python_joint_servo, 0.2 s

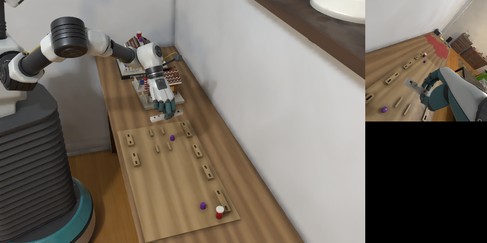R joints -11 135 112 92 -78 135, 457 -515 195, 1 -2 -100, -20 -98 2, 14, tips 15 33 123, 23 62 125, 6 62 124, -10 43 55, -22 42 51. Torso joints 185. Base. Camera -155 -1368 955, 50 62 -60, 79 -61 3
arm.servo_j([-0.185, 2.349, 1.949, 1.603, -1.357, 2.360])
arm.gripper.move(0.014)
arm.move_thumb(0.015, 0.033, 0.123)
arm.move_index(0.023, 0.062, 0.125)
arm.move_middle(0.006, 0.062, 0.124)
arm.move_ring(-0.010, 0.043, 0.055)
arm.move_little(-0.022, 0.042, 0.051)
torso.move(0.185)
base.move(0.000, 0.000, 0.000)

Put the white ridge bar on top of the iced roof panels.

arm.servo_j([-0.192, 2.369, 1.950, 1.616, -1.348, 2.365])
arm.gripper.move(0.000)
arm.move_thumb(0.016, 0.044, 0.120)
arm.move_index(0.022, 0.057, 0.124)
arm.move_middle(0.006, 0.058, 0.122)
arm.move_ring(-0.010, 0.044, 0.055)
base.move(0.014, 0.018, 0.031)
